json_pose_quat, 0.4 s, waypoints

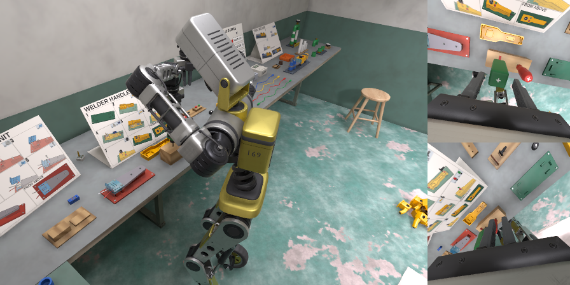R 340 -330 317, 0 0 -100, -77 -64 0, 15. L 337 -143 242, 1 -1 -100, -35 -94 0, 62. Base. Camera -123 823 883, 21 -78 -59, -95 -30 6
{"right": {"position": [0.340, -0.330, 0.317], "rotation": [0.000, -0.905, 0.426, 0.000], "gripper": 0.015}, "left": {"position": [0.337, -0.143, 0.242], "rotation": [0.002, 0.984, -0.178, 0.007], "gripper": 0.062}, "base": [0.000, 0.000, 0.000]}

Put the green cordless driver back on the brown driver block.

{"left": {"position": [0.337, -0.143, 0.269], "rotation": [0.001, 0.984, -0.178, 0.006]}}
